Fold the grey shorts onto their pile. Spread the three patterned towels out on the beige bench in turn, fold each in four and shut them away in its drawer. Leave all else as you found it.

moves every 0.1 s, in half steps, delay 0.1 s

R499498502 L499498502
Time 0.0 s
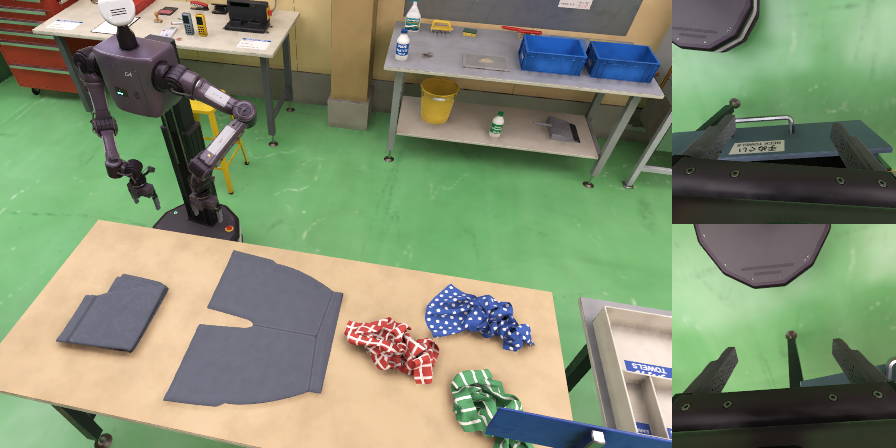C546 R286870635500600500593500464110e238804699 L366855600500600500593500464110e412754649

E502490
E507466
E513439
E517424
E515432
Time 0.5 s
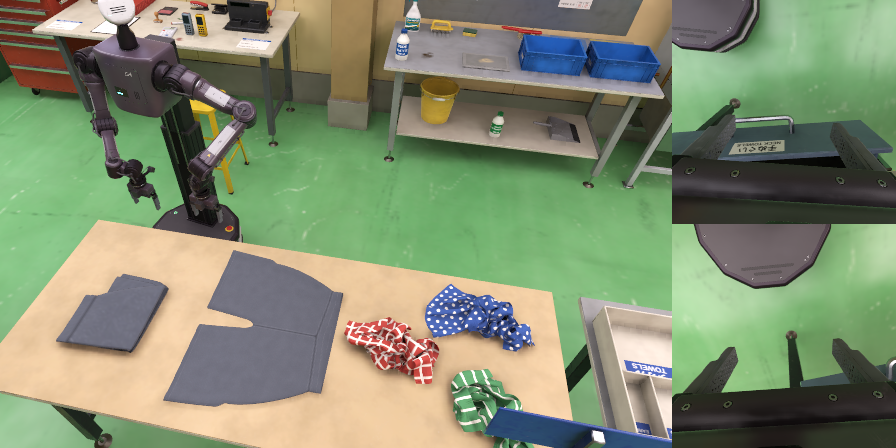C546 R286870635500600500593500464110e238804699 L366855600500600500593500464110e412755649

E510457
hold
hold
hold
hold
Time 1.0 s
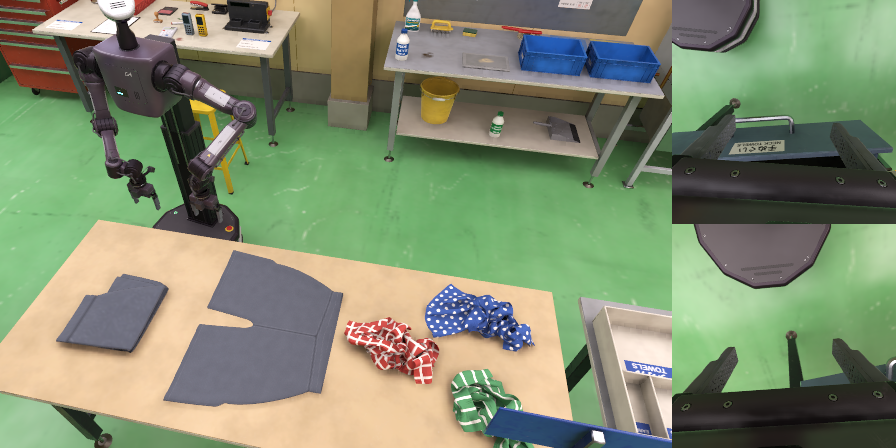C546 R286870635500600500593500464110e238804699 L366855600500600500593500464110e412755649

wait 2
R476476509496500500496e508506533 L496486500495500501496
R450454514492500502492e518510568 L490474497492500502492
R437448521491500504500e522508578 L488470497492500502500
R433450519491500504487e519502569 L489472496491500504487
R434452514492500505500e518498560 L488472493491500504500
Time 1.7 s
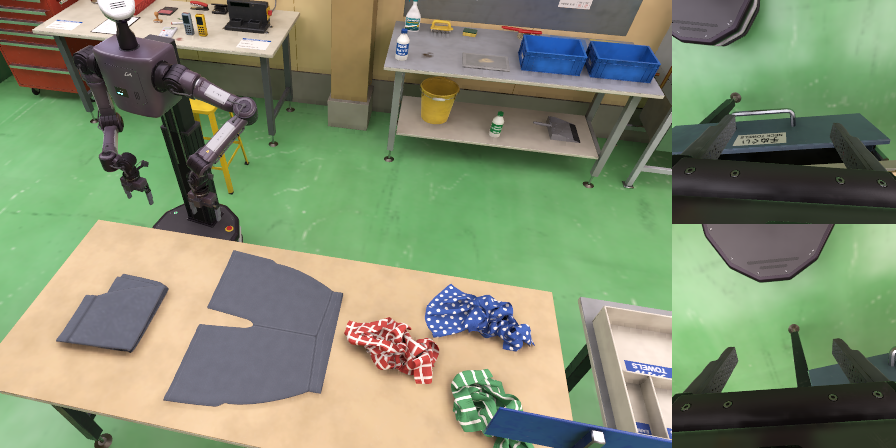C546 R276861637499600495593499464101e242806715 L364850598498600495593500464104e414747648

R435452513492500505496e517496554 L486472492492500502496
R435454513491500504500 L486472492492500502500
R432456513491500504496 L484472491491500504496
R429458514492500505500e518494536 L482472492491500504500e492430467
R427460513492500505496e516492532 L481474493492500505496e488438472
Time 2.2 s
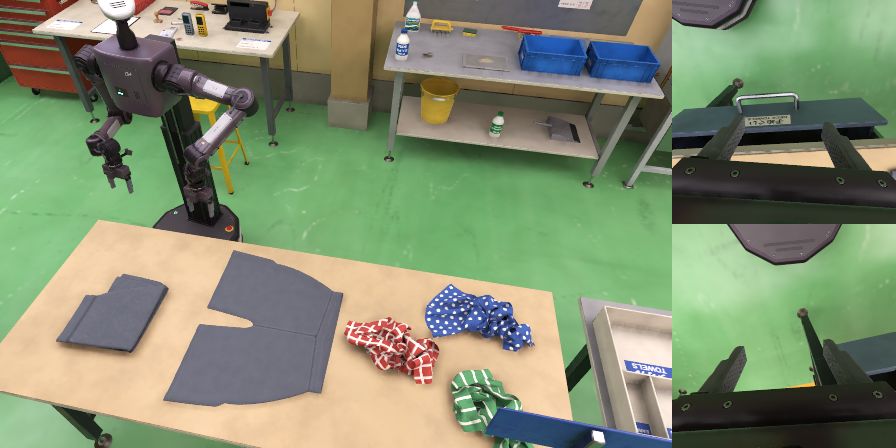C546 R257848640495599487593499464089e248804728 L361843596495599487593500464089e414732642

R428460511491500504500e522492525 L482472492491498504500e491452483
R429462509491500504496 L483472493491500504496
R427466510491500504500 L483474493491500504500
R431470510491500504500 L482476492492500502500
R456480507e511496504 L489484496495500501500
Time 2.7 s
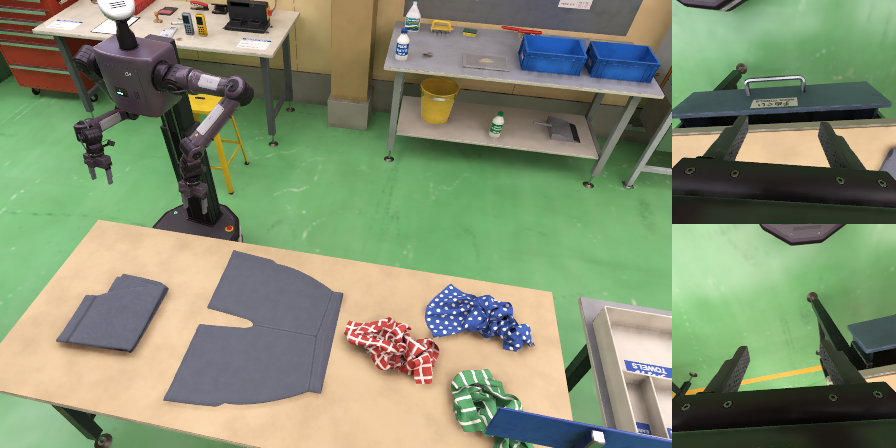C546 R237838643492597478593499464081e256802733 L356836593492597478594500465081e412722639

Re486500512 L495494501
Re467500520
Re467500520
R484494504497500501496 L496492500497500501496
R451480504494500503500 L487484495495500501500
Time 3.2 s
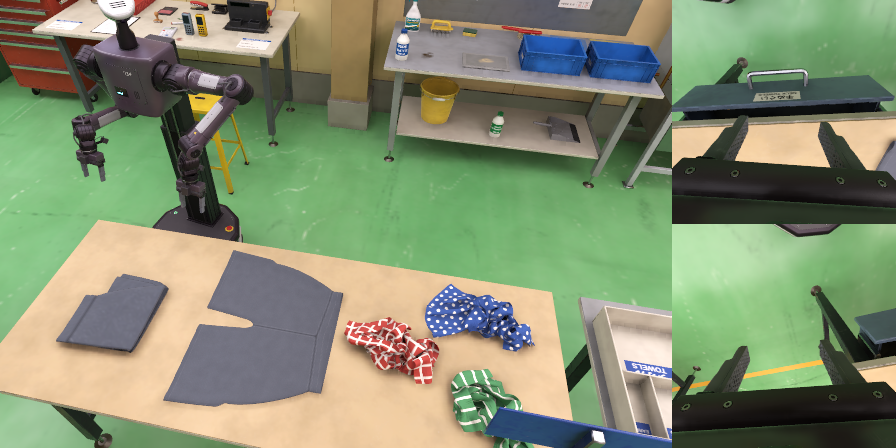C546 R233836643491597477593500465081e253801738 L355835592491597477594500465081e412721639

R444476504494500503500e533496492 L485482494494500503500
R469488505e507496509 L489490498
R491496504e478498522
Re467498525
Re471496522 L501498503
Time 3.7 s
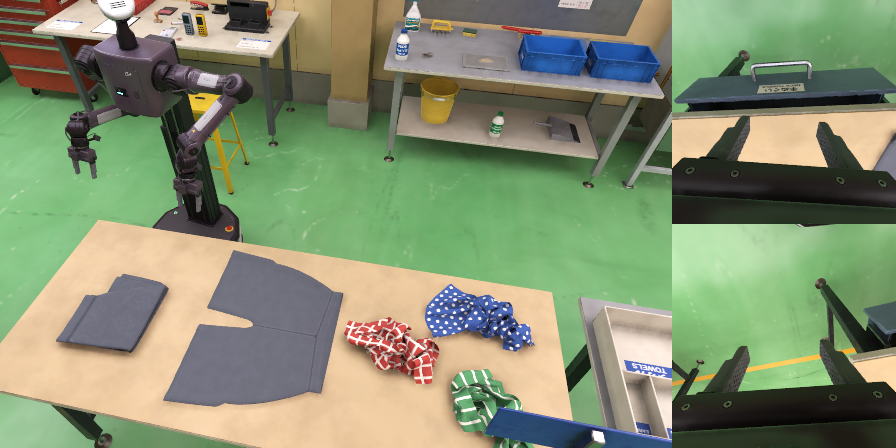C546 R225833644490596474593500465081e255800739 L352832591490596474593500465077e411720639

Re472496520
R480492502497500501496 L496492500497500501496
R445480502492500502500 L484482495495500501500
R442480503492500502500e543500479 L481482493495500501500
R470490503e499500502 L490490497
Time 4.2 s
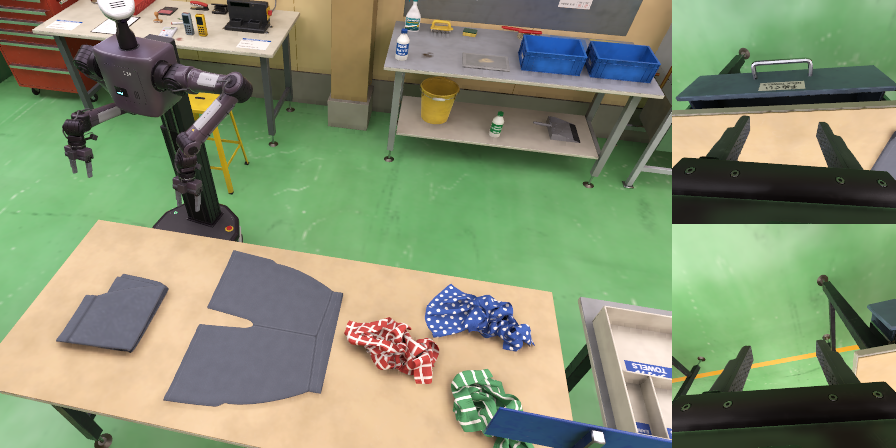C546 R219831644489595471594500465073e256799740 L351831590489595472594500465077e411719639

Re471500518 L497496501497500501500
Re466500519
Re465500516
Re467500513
Re466500510
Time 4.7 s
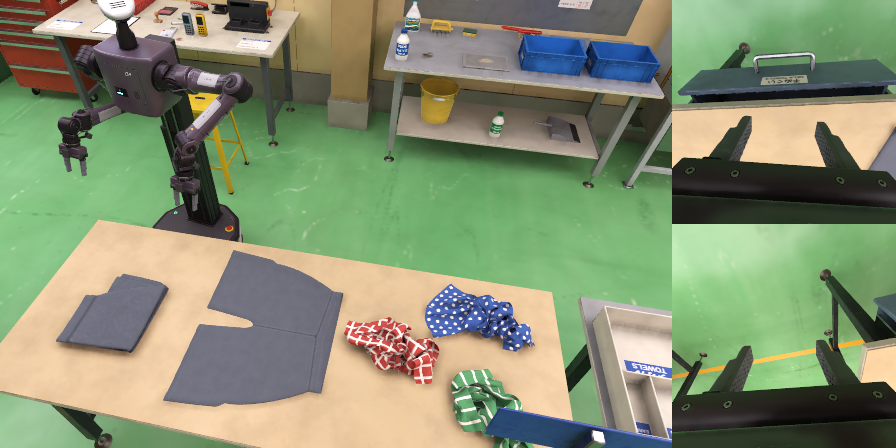C546 R215830644489595470594500465073e251799743 L350829589489595470594500465073e411719639

R486496501499500502495 L495494501500500500495
R451484501495500501500 L484484495495500501500
R436480502492500502500e554510451 L481482493494500503500
R463488504e511506477 L490490497
Re476504502 L496496502
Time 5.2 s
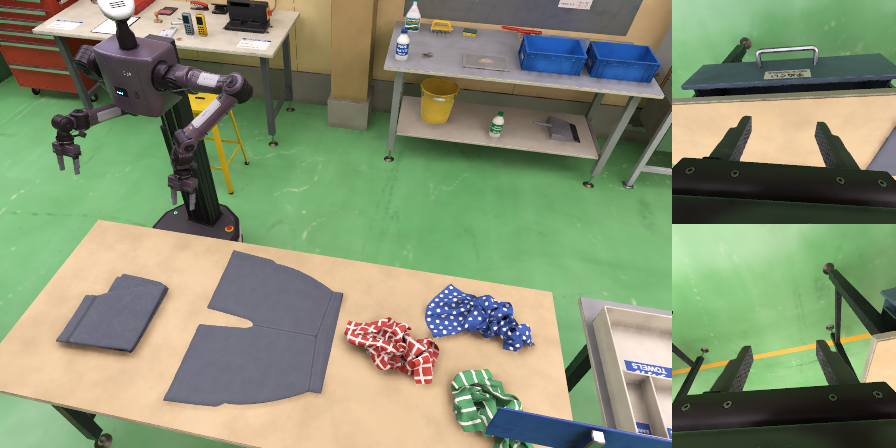C546 R207827644488594467594499465068e257800738 L347827588488594467594500465073e412720639

L498496503498500499500
R498500503500500500496e470504508 L498496503498500499496
R471492502497500501500 L491492499497500501500
R436484499494500503500 L480482491494500503500
R444486500e514510448 L482484492494500503500
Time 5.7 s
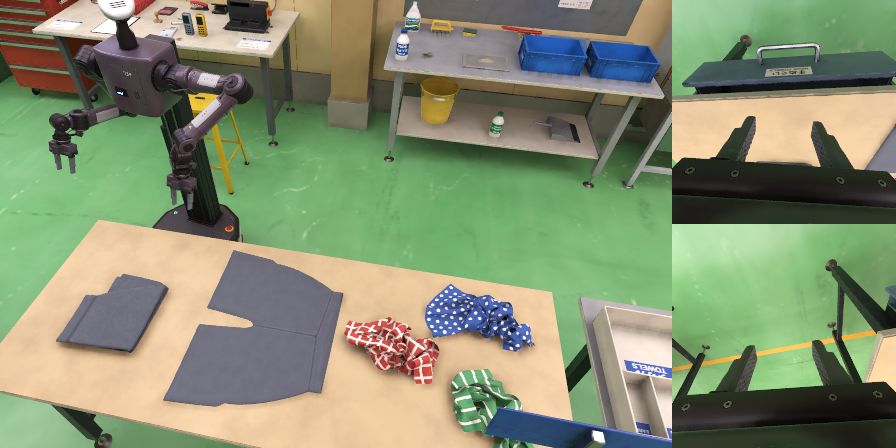C546 R203826644487593466594500465064e254801736 L346826588487593466594500465064e412721639

R476494502e479508485
Re466506506
Re467504508 L500496504
R492498502497500501496e474504496 L496494502498500499496
R456490500495500501500e497508459 L487488495495500501500
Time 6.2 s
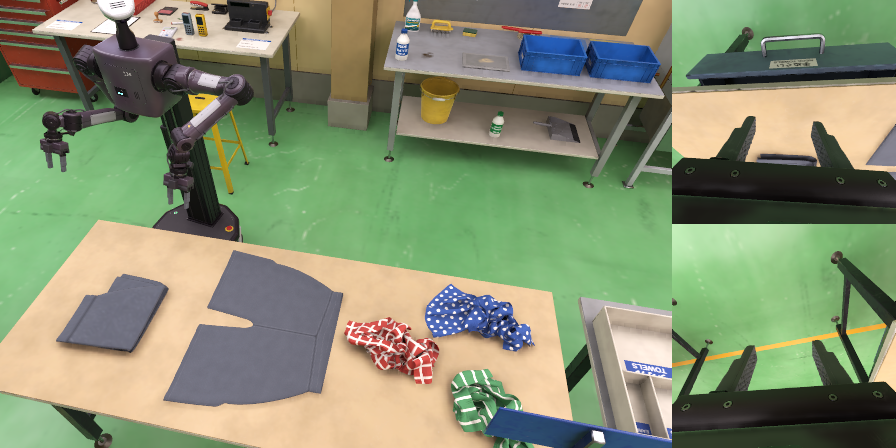C546 R196824644486592464594500465064e252803730 L343824586486592464594500465064e412722640

R431484499494500503500e511508430 L480484491494500503500
R452490499e508504451 L483486493e504528505
hold
hold
R500498504
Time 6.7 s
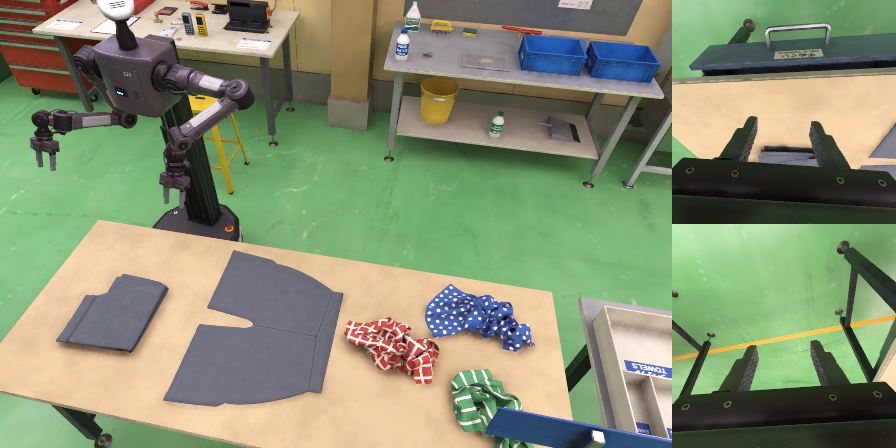C546 R186822643485591461594500465060e253805720 L340822584485591461594500465060e413727640

hold
hold
hold
hold
L500498504
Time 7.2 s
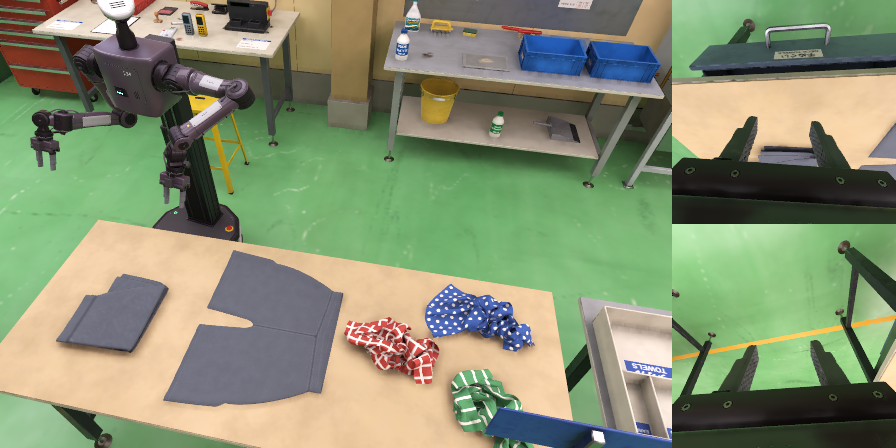C546 R186822643485591461594500465060e253805720 L340822585485591461594500465060e413727640

R499498506 L500496507
hold
hold
hold
hold
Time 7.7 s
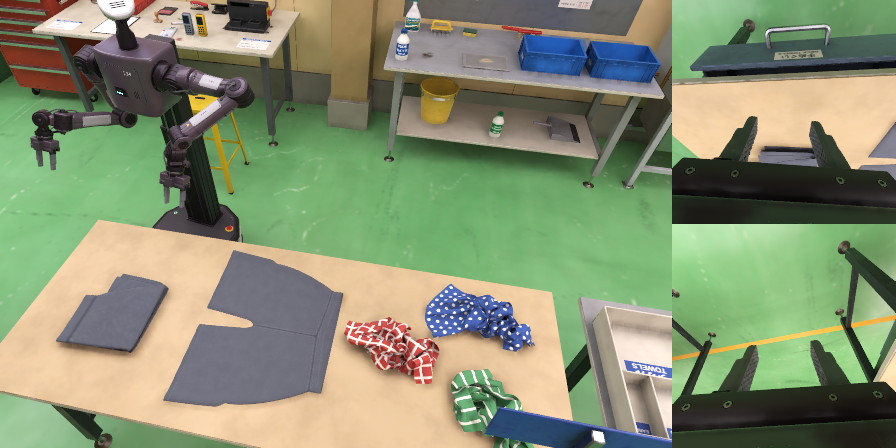C546 R186822644485591461594500465060e253804721 L340822585485591461594500465060e413725640

B500501500
B501504500
B503509501
B504514502
L504500500 B505518502
B506521502
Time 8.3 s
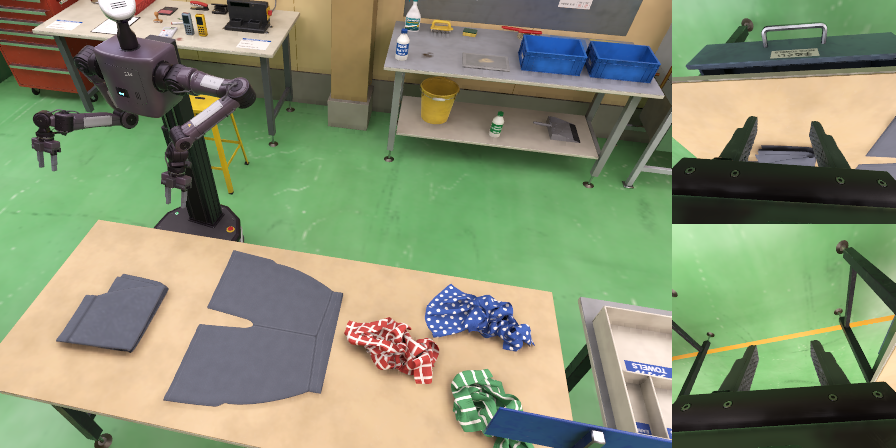C546 R189822641485591460594500465060e256804718 L343822583485591461594500465060e416725638

B507525503
B508530503
B509534503
B510537504
B511540505
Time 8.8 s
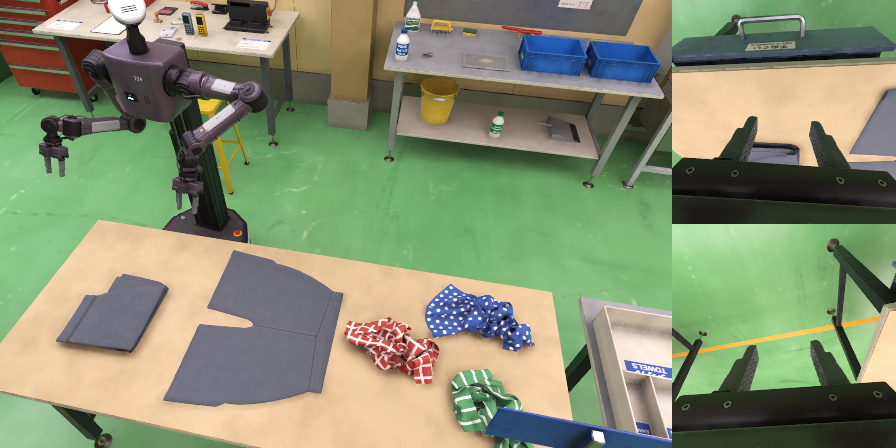C546 R204822630485591460594500466060e272805706 L359822573486591460594500466060e433725628

B513544505
B513547504
B514549505
B514552506
B515555506
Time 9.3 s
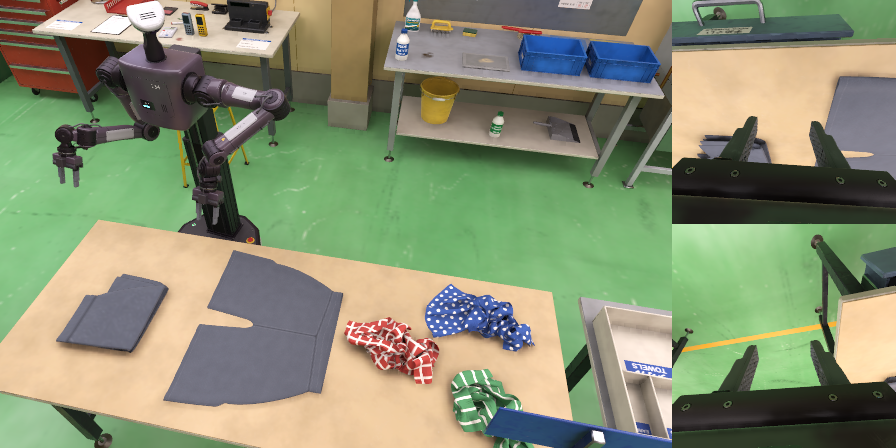C546 R224822614486591460595500468060e289805693 L381822560486591460595500468060e451725617

B516557505
B517558506
R499500502 B517561507
B517562507
B517563506
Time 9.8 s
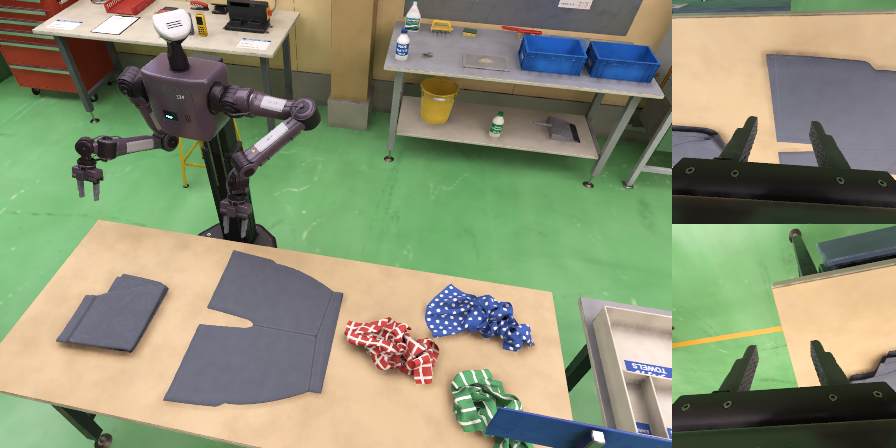C546 R254822592487591460595500470060e316804673 L411822542487591460595500470060e480725601

B518564506
B518564507
B518564507
B517564507
B517564506
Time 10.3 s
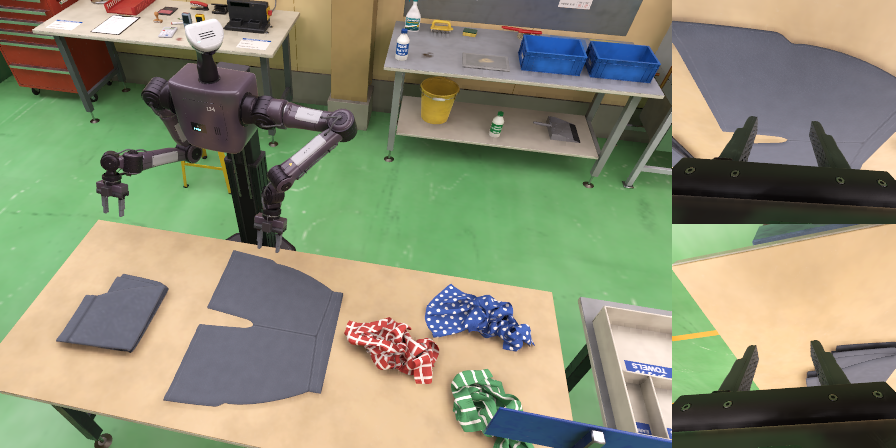C546 R290822567488591460596500473060e353804647 L449822521488591460596500473060e520725581

B517564507
B518563507
B517561506
B517560506
B516558506
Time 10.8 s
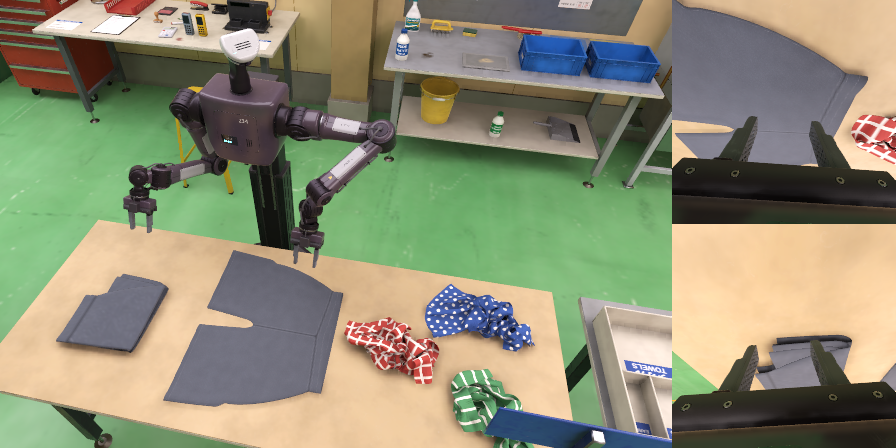C546 R320822547489591459597501475060e378804631 L480822505489591459597500475060e546725568

B515556506
B515553506
B514551505
B513548505
B513545505
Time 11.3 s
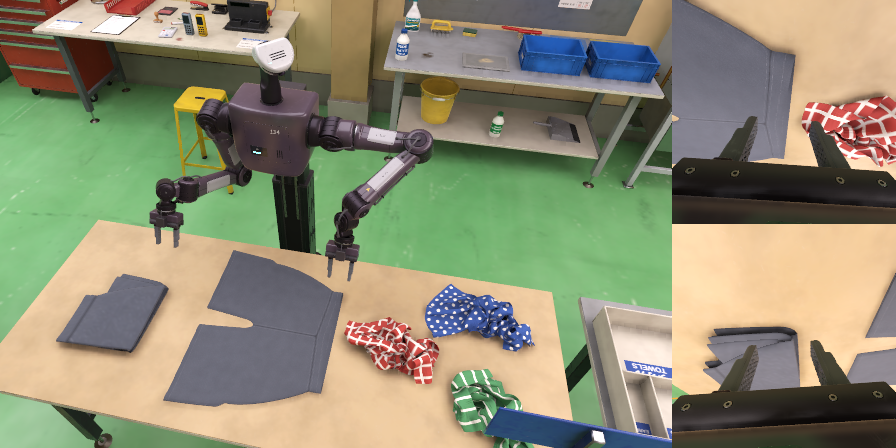C546 R349822529490591459597501477060e406804614 L510822491490591459597500477060e575725555

B512542505
B511539504
B510536503
B509532503
B508527503
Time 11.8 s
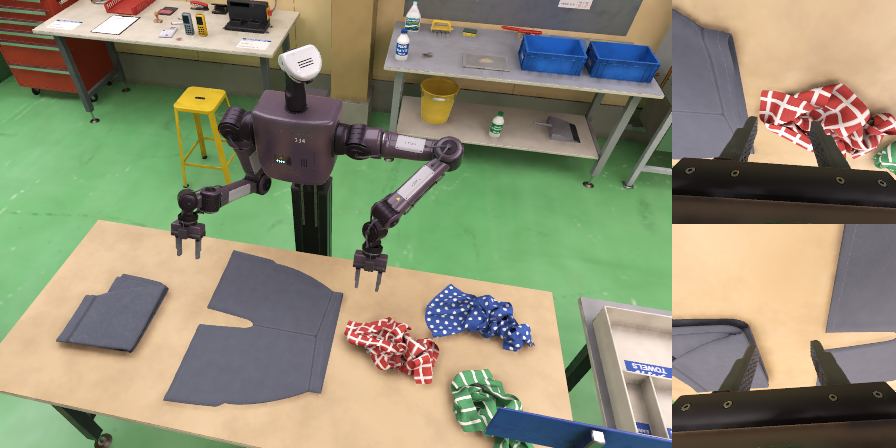C546 R373822515491591459598501479060e430804599 L535822479491591459598500479060e600725544

B506523503
L497496503498500499500 B505519502
B504515501
L499498504 B503511501
B502507501
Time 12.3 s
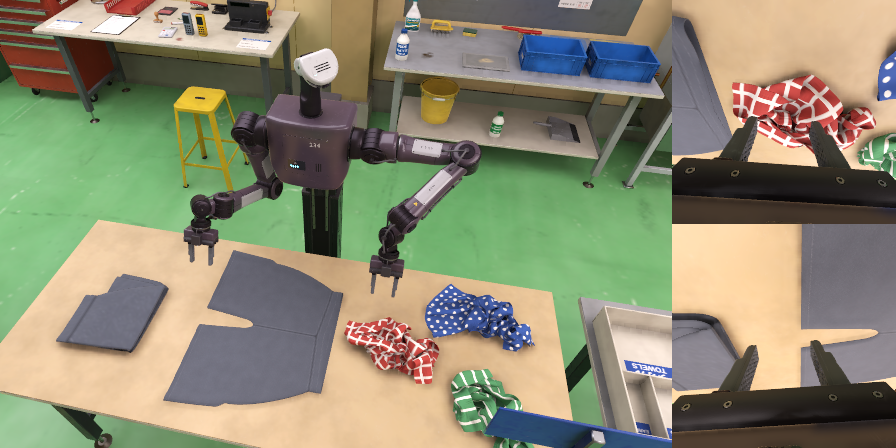C546 R384822508491591459598501480060e439804594 L546822474491591459598500479060e609725540

hold
hold
hold
E492503
E470511
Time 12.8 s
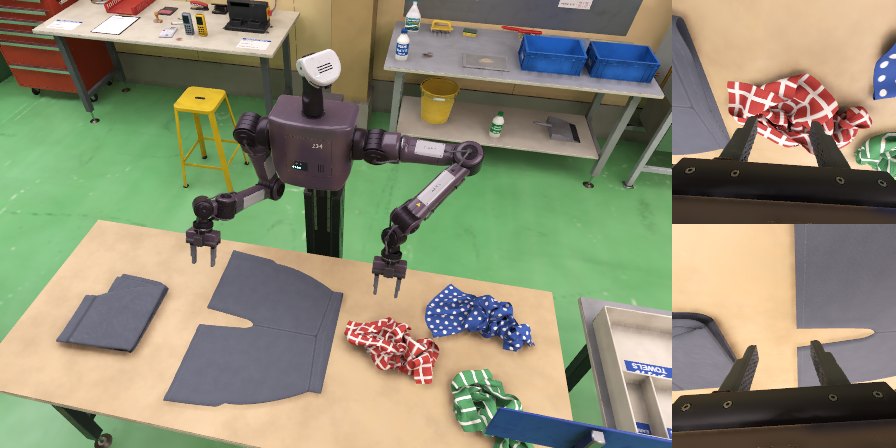C546 R385822508491591459598500480060e439804594 L546822474492591458598500480060e610725539

E437524
E405537
E381546
E370550
E375548
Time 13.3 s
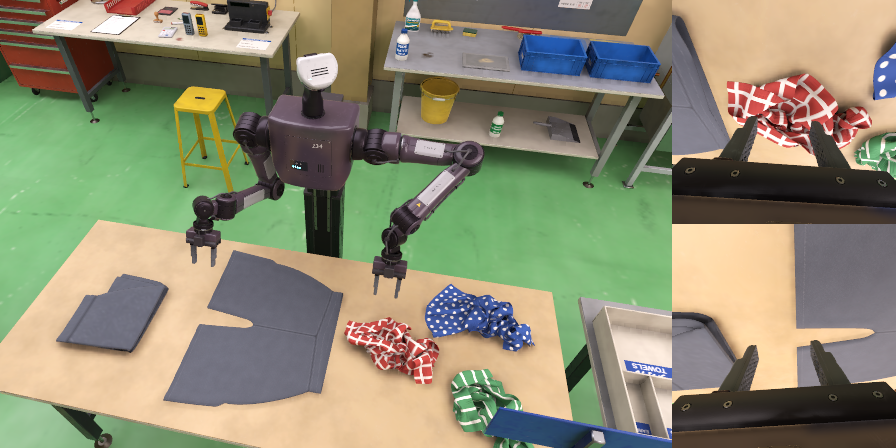C546 R385822508491591459598501480060e439804594 L547822474492591459598500480060e610725539

E395541
E427528
hold
hold
hold
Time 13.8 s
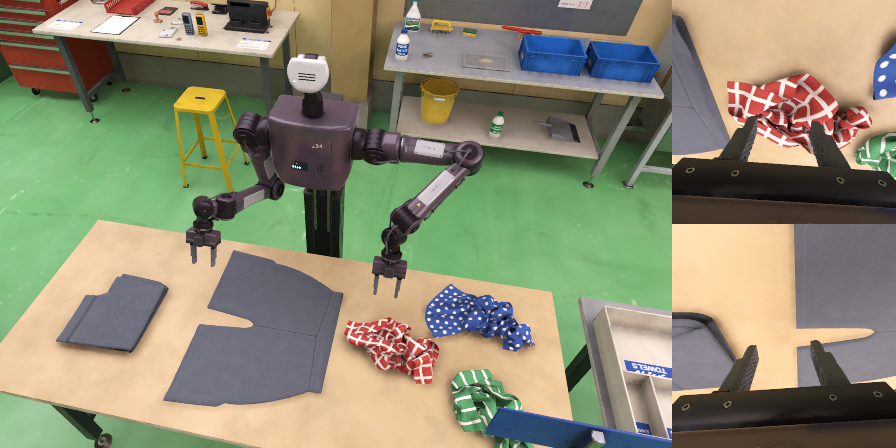C546 R385822508491591459598500480060e439804594 L547822474492591459598500480060e610725539

hold
hold
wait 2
B503499500
B512495500
B524490501
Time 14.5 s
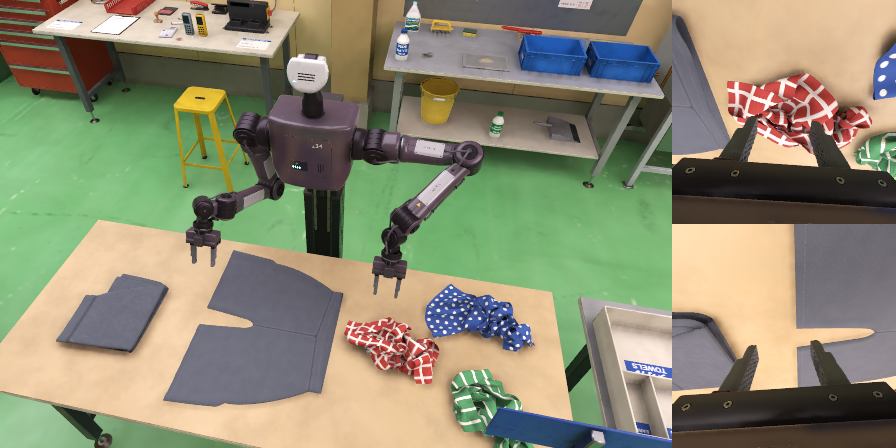C546 R385822508491591459598501480060e439804594 L547822474491591458598500480060e609725539

B535485502
B543482501
B546481501
B545482501
B539484502
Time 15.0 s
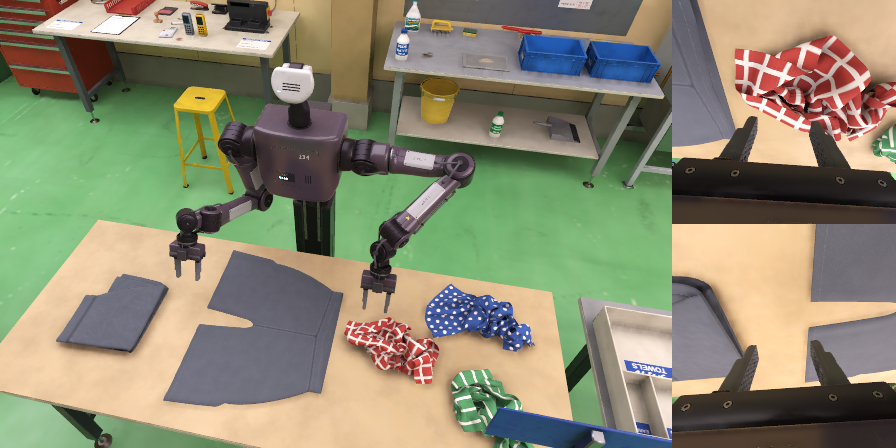C546 R371822487491591459598500480060e424805571 L533822454492591459598500480060e595725518

B530487501
B518492501
B507497500
hold
hold
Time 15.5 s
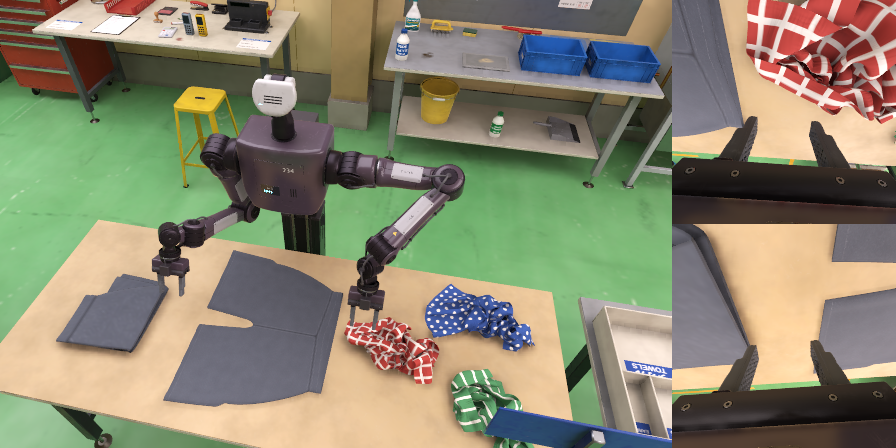C546 R364822476492591459598500481060e418804564 L526822444492591459598499480060e589724510

hold
hold
hold
hold
hold
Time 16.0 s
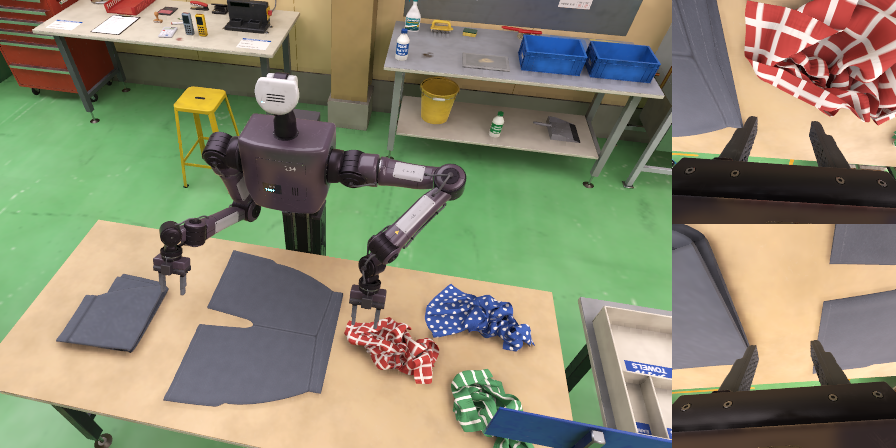C546 R365822477491591459598500481060e418805564 L527822444492591459598500480060e589725510

hold
hold
R501500485 L497498495500498500500e505582525
R504500471 L487500488502498500500e503642532
R507500466 L479500488502502500500e489628517
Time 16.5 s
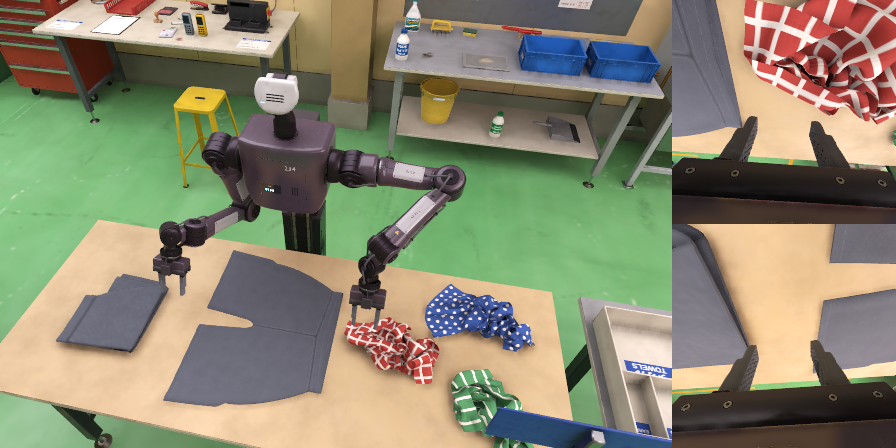C546 R365822475491591459598500481060e417805563 L527822444492591458598500481060e590731512

R505500466 L479500486e479592498
R506502458 L474500483502500500500e472580483
R510502441 L466500476504500499500e461584467
R513502426 L461502467504500499500e455568452
R514504421 L456506464504500499500e453548442
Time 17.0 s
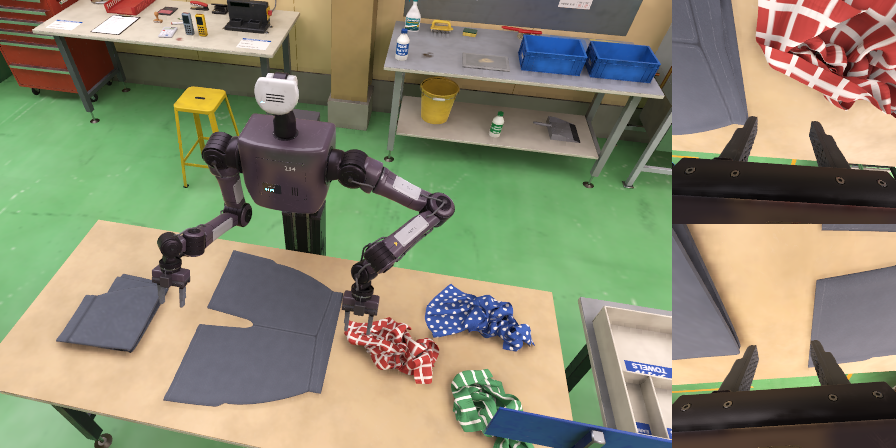C546 R368822461491591459598501480060e408806553 L519822437492592461598500480060e582762508

R515506423 L458506466504500499500e455532442
R514506428 L459506470504500499500e456522444
R512506430 L461506471504500499500e458514447
R514508432498500498500 L461506471504500499500e458508447
R513510434 L461510471504500499500e457504450
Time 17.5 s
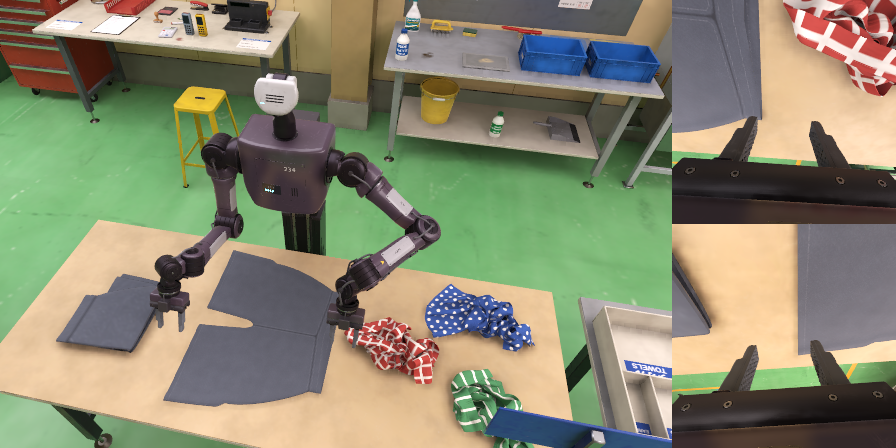C546 R372825439491591459598500480060e406804537 L508825427493594465598500480060e571767493

R511514436500502500500 L461514469504500499500e460500453
R511518436502502500500 L461518471504500499500e460496455
R512526438502500500500 L462524473504500499500e462492457
R510532441502498500500 L464530473504500499500e461494461
R511538445502500500500 L464536473504500499500e457506468
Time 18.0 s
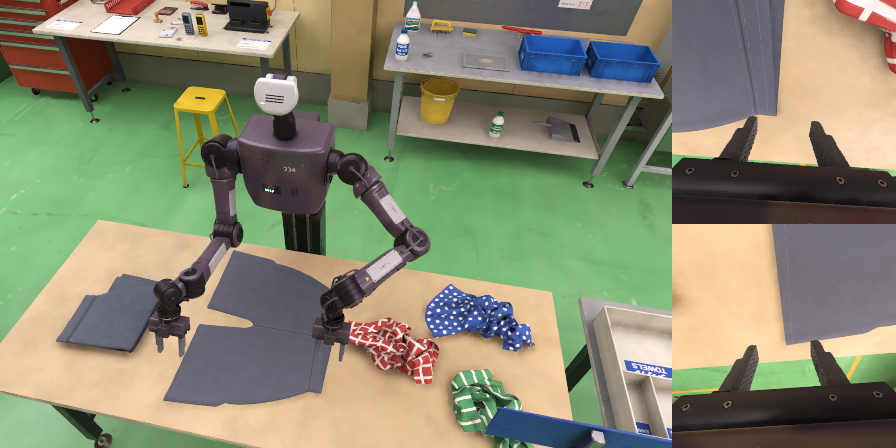C546 R375831421492592461598500480060e409798522 L497831419494595470598500480060e560766482

R511540445 L464542473504500499500
R509546447502500500500 L466546474
R508550449 L466550474502500500500
R508552451502500500500 L465552477504500499500
R508546460 L469542480504500499500
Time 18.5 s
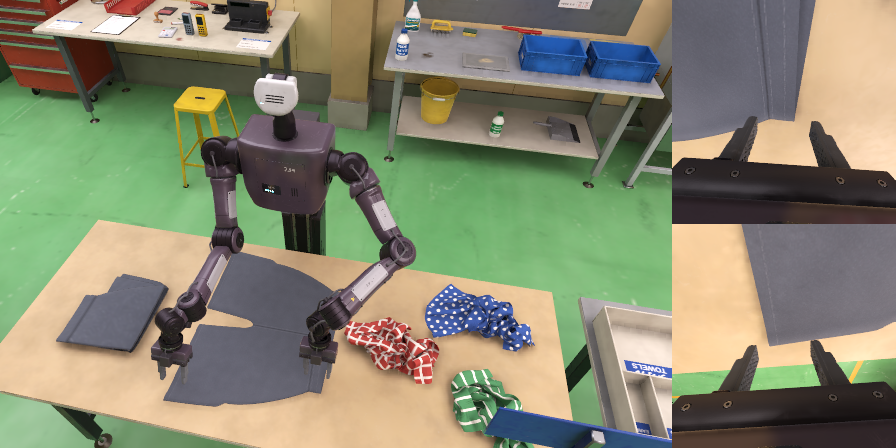C546 R378844405492593463598500480060e411789508 L487844410495596474598500480060e547771476

R504522481 L484522491
R500504500
R499496506
hold
hold
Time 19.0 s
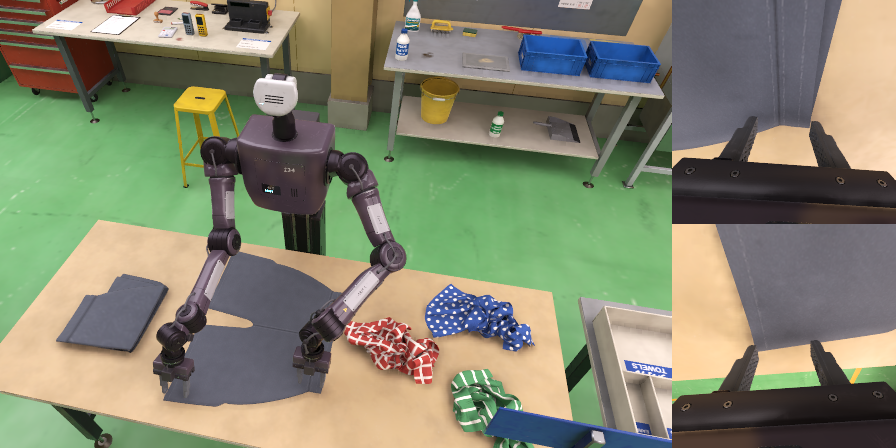C546 R379849400492593463598500480060e411787505 L484848408495597475598500480060e544771475

hold
L498500498
hold
hold
R502508502 L496508503
